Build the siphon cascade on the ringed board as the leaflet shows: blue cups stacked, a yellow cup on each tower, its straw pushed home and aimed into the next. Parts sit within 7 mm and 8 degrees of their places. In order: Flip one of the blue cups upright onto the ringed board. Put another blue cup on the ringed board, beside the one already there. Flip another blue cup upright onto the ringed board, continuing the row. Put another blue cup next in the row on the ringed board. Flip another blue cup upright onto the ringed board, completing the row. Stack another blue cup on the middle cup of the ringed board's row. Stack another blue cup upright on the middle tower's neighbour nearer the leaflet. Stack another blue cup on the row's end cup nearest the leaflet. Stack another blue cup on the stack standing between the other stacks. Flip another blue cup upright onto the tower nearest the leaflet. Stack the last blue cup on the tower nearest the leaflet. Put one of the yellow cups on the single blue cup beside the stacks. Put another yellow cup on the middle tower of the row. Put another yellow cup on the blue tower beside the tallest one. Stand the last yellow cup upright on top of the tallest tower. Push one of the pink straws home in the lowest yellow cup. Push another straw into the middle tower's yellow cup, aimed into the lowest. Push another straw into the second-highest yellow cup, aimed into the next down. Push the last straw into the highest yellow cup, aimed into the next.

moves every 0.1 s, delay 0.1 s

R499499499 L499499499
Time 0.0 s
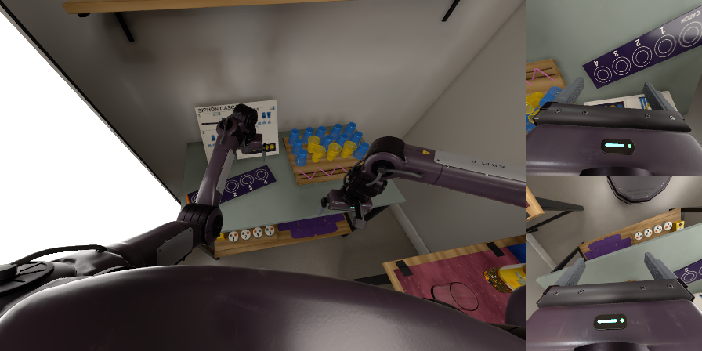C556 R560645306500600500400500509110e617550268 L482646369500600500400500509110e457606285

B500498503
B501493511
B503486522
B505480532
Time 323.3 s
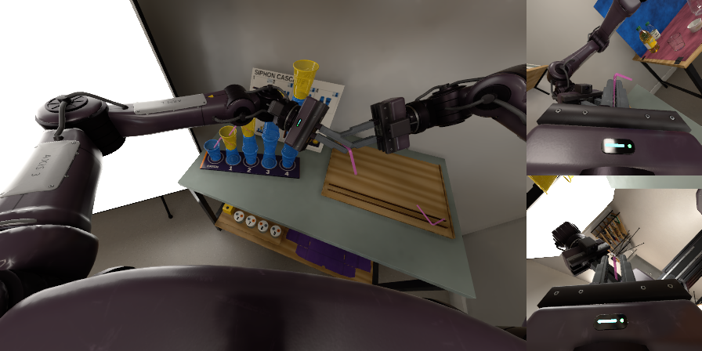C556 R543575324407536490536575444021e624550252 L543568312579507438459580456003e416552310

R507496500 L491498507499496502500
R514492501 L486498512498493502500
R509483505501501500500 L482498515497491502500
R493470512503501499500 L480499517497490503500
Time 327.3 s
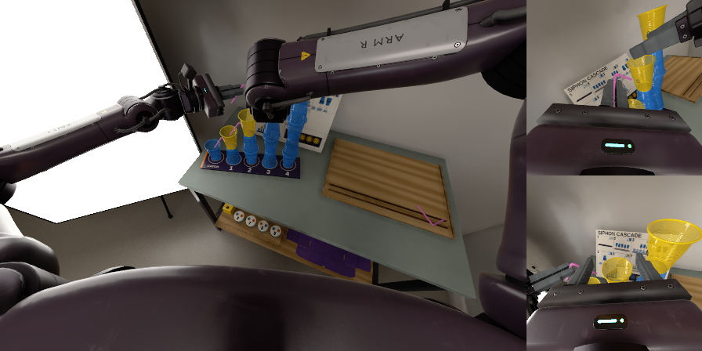C556 R505567376508532595600500492078e565511293 L480575382583512554546538420003e380556281

hold
L502499499
hold
hold
R502504500
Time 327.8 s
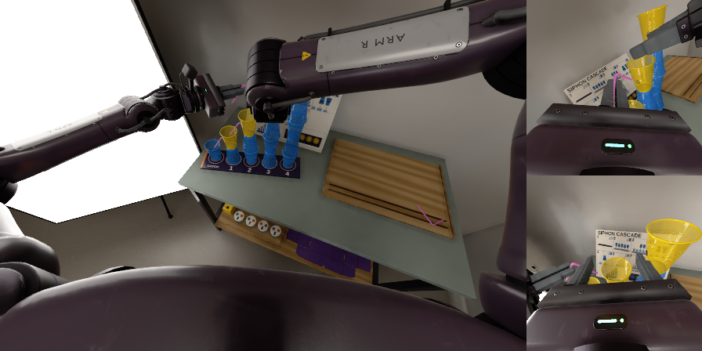C556 R505567376508532594600500492078e565511293 L481575382583512554546538420003e380556281

R502509503501501499500
R503514506
R503517507 L501499499
R502515506
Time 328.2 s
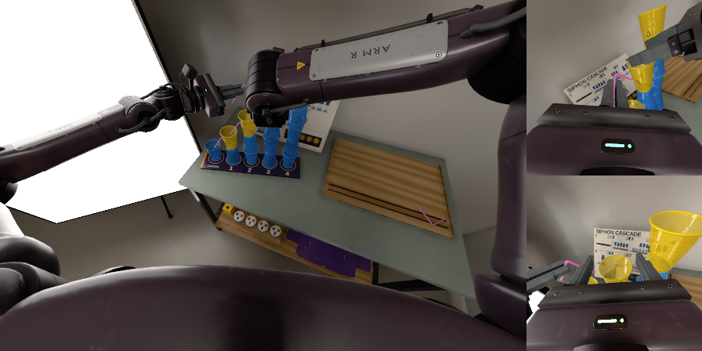C556 R506572378509531595600499491078e564513294 L481575382583512554546538420003e380556281

R502512504
R501507501
R501503500e497500501
hold
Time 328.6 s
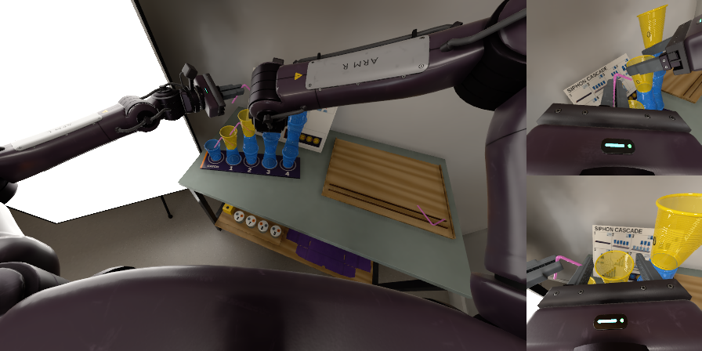C556 R506577380509531595600499491078e563516296 L481575382583512554546538420003e380556281

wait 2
R501499498500500500497
R501499498500500500496
hold
R501499499
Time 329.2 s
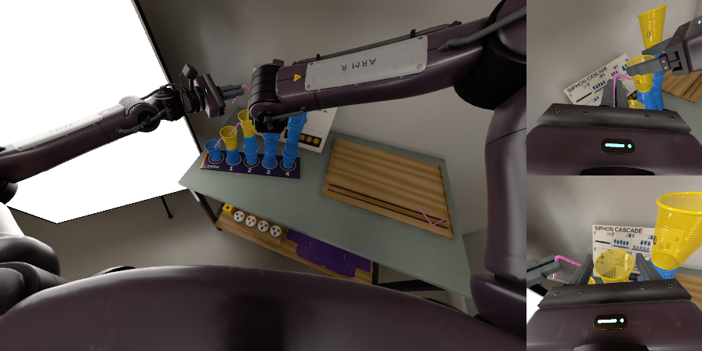C556 R506577380509531595600499491078e563516296 L481575382583512554546538420003e380556281

R501499499500500500497
hold
R501499498500500501497
hold
